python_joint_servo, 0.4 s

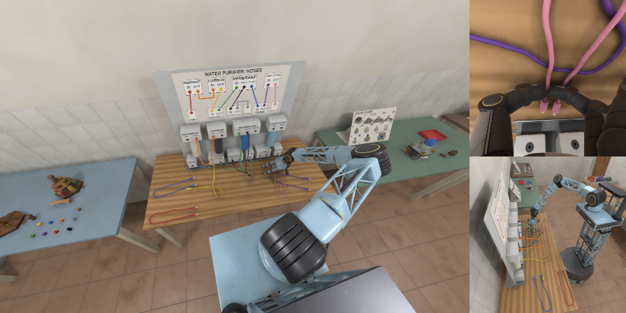R joints 72 86 47 94 -95 32 -58, 655 -376 806, 27 4 -96, 10 99 7, 1, tips 0 -14 158, 30 125 157, 0 11 161, -30 123 158. Torso joints 741. Base. Head -16 50. Camera 14 182 1888, 62 -18 -77, -28 -96 0
arm.servo_j([1.251, 1.504, 0.824, 1.644, -1.661, 0.550, -1.012])
arm.gripper.move(0.001)
arm.move_thumb(0.000, -0.014, 0.158)
arm.move_index(0.030, 0.125, 0.157)
arm.move_middle(0.000, 0.011, 0.161)
arm.move_ring(-0.030, 0.123, 0.158)
torso.move(0.741)
base.move(0.000, 0.000, 0.000)
head.move(-0.279, 0.873)

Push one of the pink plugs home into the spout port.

arm.servo_j([1.251, 1.508, 0.823, 1.641, -1.661, 0.548, -1.013])
arm.gripper.move(0.000)
arm.move_thumb(0.000, 0.004, 0.147)
arm.move_index(0.030, 0.113, 0.166)
arm.move_middle(0.000, -0.018, 0.140)
arm.move_ring(-0.030, 0.111, 0.168)
